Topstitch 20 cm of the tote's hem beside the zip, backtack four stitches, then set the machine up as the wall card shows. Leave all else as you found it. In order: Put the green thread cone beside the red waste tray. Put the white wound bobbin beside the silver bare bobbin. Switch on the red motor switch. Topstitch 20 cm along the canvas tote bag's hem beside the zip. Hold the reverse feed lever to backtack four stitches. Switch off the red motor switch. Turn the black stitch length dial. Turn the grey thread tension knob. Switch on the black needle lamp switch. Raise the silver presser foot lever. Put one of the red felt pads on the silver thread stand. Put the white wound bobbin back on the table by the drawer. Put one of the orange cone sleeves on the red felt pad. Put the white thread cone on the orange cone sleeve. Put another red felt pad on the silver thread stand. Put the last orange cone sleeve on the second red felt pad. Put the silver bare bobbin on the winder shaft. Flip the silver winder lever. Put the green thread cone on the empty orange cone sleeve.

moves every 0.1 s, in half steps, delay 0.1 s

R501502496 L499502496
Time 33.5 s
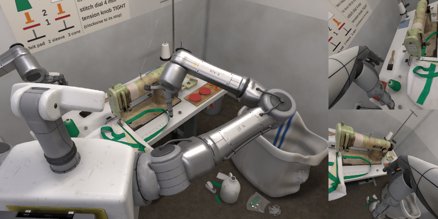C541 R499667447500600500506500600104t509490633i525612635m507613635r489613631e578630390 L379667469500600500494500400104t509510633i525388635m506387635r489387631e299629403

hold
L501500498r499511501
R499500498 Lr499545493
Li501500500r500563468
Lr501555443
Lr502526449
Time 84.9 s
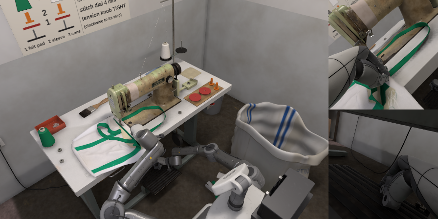C541 R459918548444583495425452546000t523548586i518557636m507547580r489544571e570837517 L456752479485595527541531414000t518453633i526443636m506447635r489454562e433758379

Ri502488496 L490504512t500496499
R506524495i502489496 L490504512t500496499
R506506495i501490497 L493504510t500496499
R506488495 L493504508t500496499
R505480497i501490497 L496504507t500496499
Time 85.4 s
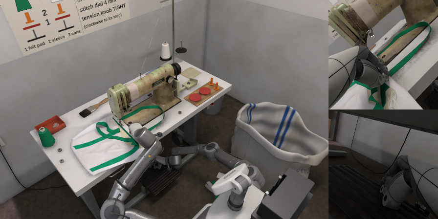C541 R459915548444583495425453546000t523548586i518558636m507547580r489544571e572836518 L453751481485595527541531414000t518453633i526443636m506447635r489454562e433758380

R505484497i502488496 Lt500496499
Ri502487495 Lt500496498
R502504499i502488495 Lt500496498
Ri501492497 Lt500496498
Ri501492497 Lt500496499
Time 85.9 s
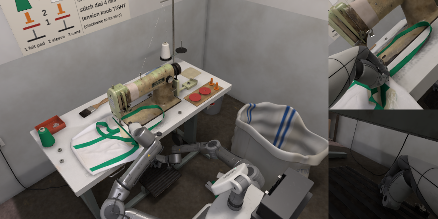C541 R460911548445584495425454547000t522547587i519549633m507547580r489544571e574833521 L453751482485595527541531414000t518453633i526444636m506448635r489454562e433758380

R504516499 Lt500495499
R504534499 Lt500495499
R505552497 L499504502t500496499
R505564497i501493497 L496504505
R506560495i501494497 L495506509
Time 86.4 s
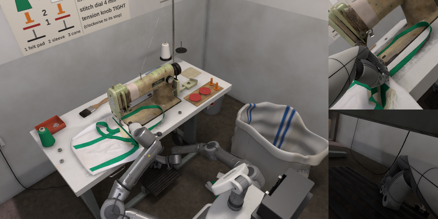C541 R459915548445583495425453547000t522547587i519549633m507547580r489544571e572835519 L453751482485595527541531414000t518453634i526444636m506448635r489454562e433758380

R507546496 L492506512
Ri501494498 L492506514
Ri501495498 L492506514
L492506514
L492506514
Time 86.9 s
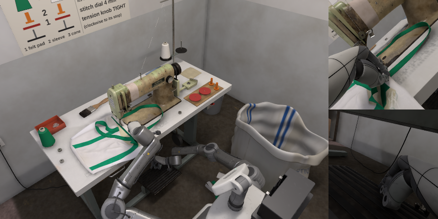C541 R459917548444583494425453547000t522547587i519549634m507547580r489544571e570837518 L451751484485595527541531414000t518453634i526444636m506448635r489454562e433759382

R506538495i500495498 L492504514
Ri500496498 L492504514
L492506514
L492506514
L490506514
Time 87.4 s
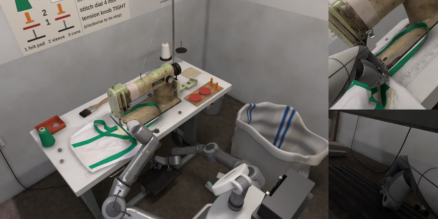C541 R459917548444583494425453547000t522547587i519549634m507547580r489544571e570837518 L450751487485595527541531414000t518453634i526444636m506448635r489454562e434759384

L490504514
L490504512
L490506512
Ri500497499 L490506512
L490504514
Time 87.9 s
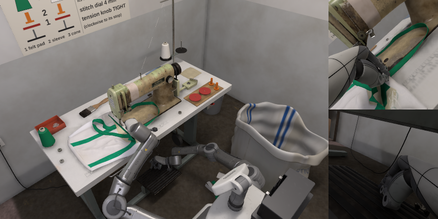C541 R459917548444583494425453547000t522547587i519549634m507547580r489544571e570837518 L447751490485595527541531414000t518453634i526444636m506448635r489454562e434760386

L490504514
Ri500497498 L490504512
R505528497i500498499 L490504512
R505512497 L490504512
R505494497i500499499 L493504508
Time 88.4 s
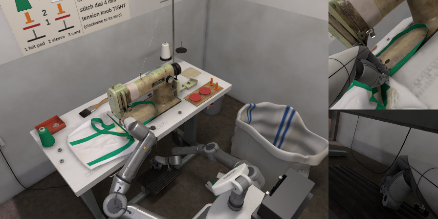C541 R460916548445583495425453547000t523548587i519551634m507547580r489544571e571837518 L445751493485595527541531414000t518453634i526443636m506448635r489454562e435760388

R505482497 L496504505
R503486497i500499499 L499496502
R502498499i499501501 L506482495
R502506499i500495499 L518472482e505480491
Ri500499500 L537472465t500495498e503478482
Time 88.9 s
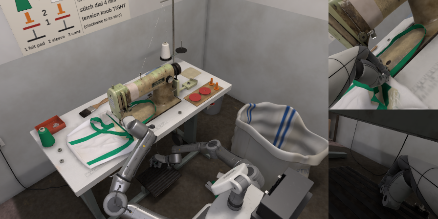C541 R460911547445584495425454547000t523548586i519552634m507547580r489544571e575833521 L445749493485595527541530414000t518454634i526444636m506448635r489454562e435759389

Ri501495498 L550480452t500495498e500482473
Ri500496499 L553486447t500495499m500501499
Ri500498499 L544490457t500498499i499503499m500499499
Ri500498499 L521494479t500498499r500501501
L506500495t500498499r500501502
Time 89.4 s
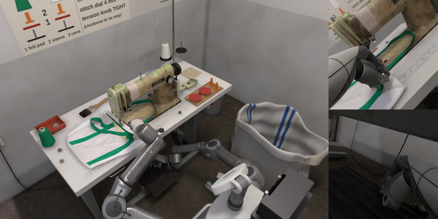C541 R460911548445584495425454547000t523548586i519551634m507547580r489544571e575833521 L456745482485595528541532414000t518454634i526444636m506447635r489454562e435754382

Ri501495498
Lr500500502
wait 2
L499498502
L499498504
hold
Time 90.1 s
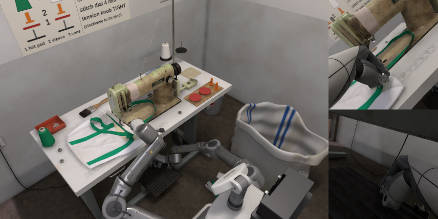C541 R460911548445584495425454547000t523548586i519551634m507547580r489544571e575833521 L456745482485595527541531414000t518454634i526444636m506446634r489455565e436754382

hold
L507514498
L514528496499500502500
L511528497
L504520499
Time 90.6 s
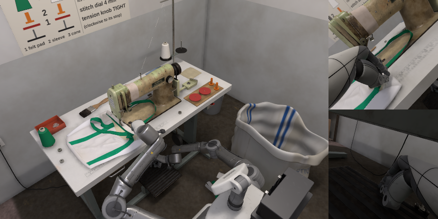C541 R460911548445584495425454547000t523548586i519551634m507547580r489544571e575833521 L457748482485595527541531414000t518454634i526444636m506446634r489455565e435755382

Ri500495499 L500516500
R502510499 L501514498
R502526499 L501508498
R502544499i500498499 L500506500500500500500t500496498i499504498m500505499r500500499
R504558499 L499506504t500496499r500500498
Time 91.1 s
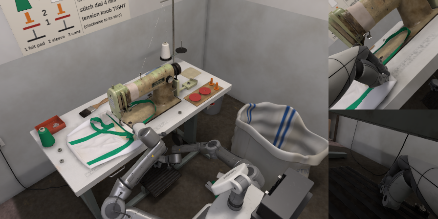C541 R460912548445583495425453547000t523548587i519550634m507547580r489544571e574833521 L458752481484595527541531414000t518453633i526443636m506446634r489455565e434757382

R505562497i500499499 L496506507500500500500t500496499
R505552497 L493504510502500501500t500496499r500499498
L492506512503500503500t500496499
Ri499500500 L490506514503500503500t500496499
L490506514t500496499
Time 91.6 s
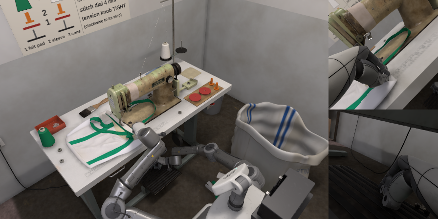C541 R459917548444583494425453547000t522548587i519550634m507547580r489544571e570837518 L457752483483594529541533415000t518452633i526443635m506448635r489454562e434758382

L490506514502500501500t500496499
L490506514503500503500t500496499
Ri499500500 L490506512503500503500t500496499
L490504512504500501500t500497499
L490504514504500501500
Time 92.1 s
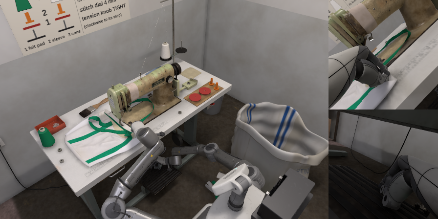C541 R460917548444583494425453546000t523548587i519551634m507547580r489544571e570837518 L455751485481593532540537416000t518452634i526443635m506448635r489454562e433759383

L488506513503500503500
L486506511503500503500
L487504509
L485504508504500501500
L485504510
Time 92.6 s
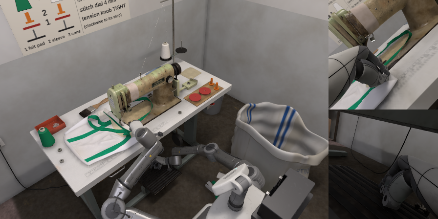C541 R460917548444583495425453546000t523548587i519552634m507547580r489544571e571837518 L452751488480592535539540417000t518452634i526443635m506448635r489454562e433761383

L485504508503500503500
L487504509503500503500
L487504509503500503500
L486504511
L486504511504500501500
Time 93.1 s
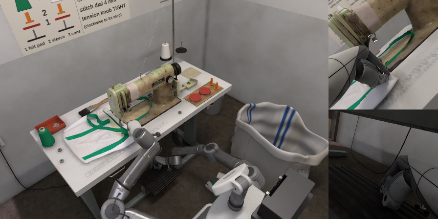C541 R460917548444583495425453546000t523548587i519552635m507547580r489544571e571837518 L449751489478590538538543418000t518453634i526443635m506448635r489454562e432763383

L487504509504500501500
L487504509503500503500
R505534497 L488504511503500503500
R505520497 L490504512
R505500497 L490504512502500501500
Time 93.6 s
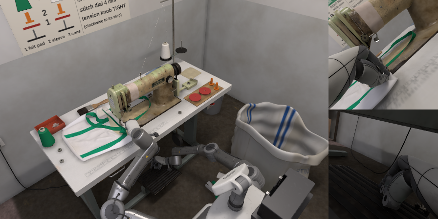C541 R460917548444583495425453546000t523548587i519552635m507547580r489544571e571837518 L446751492476588540537547420000t518453634i526443635m506448635r489454562e432765383

R503486497i500498499 L493504508502500501500
R502482499 L496504505501500502500
R502490499
Ri500499500
Ri499500500
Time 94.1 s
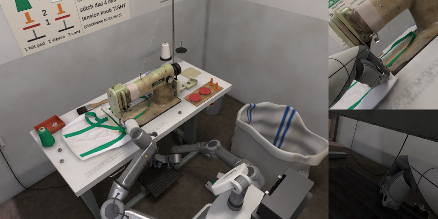C541 R460911548445584495425454547000t523548586i518553635m507547580r489544571e575833521 L444751494476587542537549421000t518452634i526443635m506448635r489454562e431765383

Ri500499500
Ri500496499
hold
R502512501
R502544501
R502578499i500496499 L498504501
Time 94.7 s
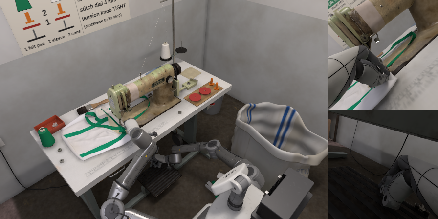C541 R460912548445583495425453547000t523548586i519552634m507547580r489544571e574833521 L444751494475587542537549421000t518452634i526443635m506448635r489454562e431765383

R505572497 L493504504
L488504507
Ri500496499 L488504507
Ri500497499 L488504507
Ri500496499 L488504507
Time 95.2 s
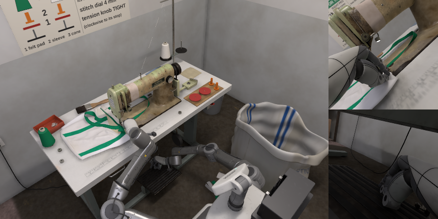C541 R459917548444583494425452546000t523548586i518553635m507547580r489544571e570837517 L443751494475587542537549421000t518453634i526443635m506448635r489454562e431766384

L489504509
R505528497i500495498 L489504509
R505514497 L491504510
R505490497i500496499 L493504508t500496499
R506474495i500495498 L496502505t500497499
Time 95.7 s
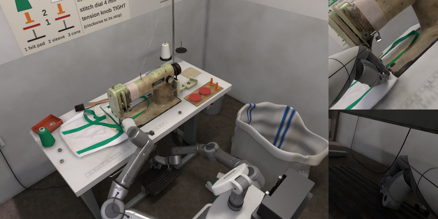C541 R459916548444583495425453547000t523548586i518552635m507547580r489544571e571836518 L440752496475587542537549421000t518452633i526443635m506448635r489454562e431766385

R505484497 L503490497t500497499
Ri501494498 L515474492502500501500t500497499e505480497
R502506499i500495498 L539452495507500504500
L562436502510500507500t500496498
Ri501494498 L574434511514500508500t500496498
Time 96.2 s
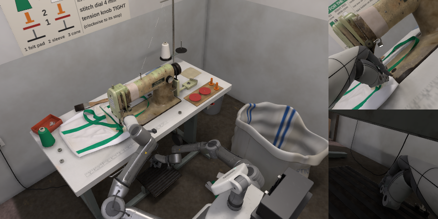C541 R460911548445584495425454547000t523548586i518553635m507547580r489544571e574833521 L443746496475586544536551422000t518453634i526443635m506448635r489454562e433763385

Ri500497499 L579438521516500509500t500495498
Ri500497499 L584448539516500509500t500498500i499503500m500499500
Ri500496499 L590458556518500511500r500501501
L590466568518502511500i499503499r500501502e546480576
L589472574518502511500t500499500e553482576
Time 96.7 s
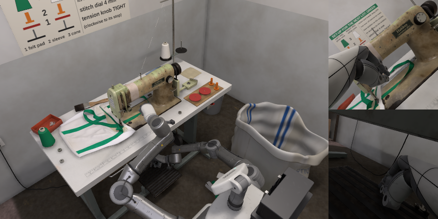C541 R460911548445584495425454547000t523548587i519552634m507547580r489544571e574833521 L467730507467575557530566431000t518454634i526444636m506447635r489455563e441755399

L588476578518500511500r500501503e558488580
L588478578520500510500t500498499e562494581
L588476578520502510500t500498499e565496575
L585480579519502512500t500498499r500500501e570498573
L577486579518500511500t500497499e571502569
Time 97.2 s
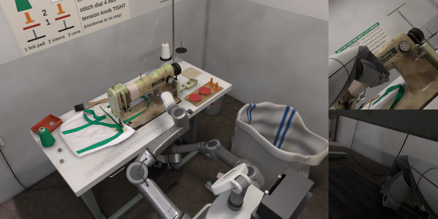C541 R460911548445584495425454547000t523548586i519552635m507547580r489544571e574833521 L491722528461562568523578442000t518454634i526444636m506447635r489456566e458750420

L567494578514500508500t500497499r500500499e569506562
L557500577513502506500r500500499e567512557
L547506574513502506500e563516550
L525512564509502505500t500498499
L504516549505500504500
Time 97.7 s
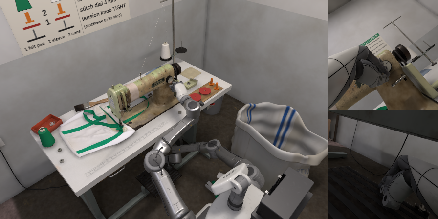C541 R460911548445584495425454547000t523548586i519552635m507547580r489544571e574833521 L506721548457552574518585450000t518454634i526444636m506447635r489456566e478750436

L492510527504500501500
Ri501495498
hold
hold
Ri501493498
hold
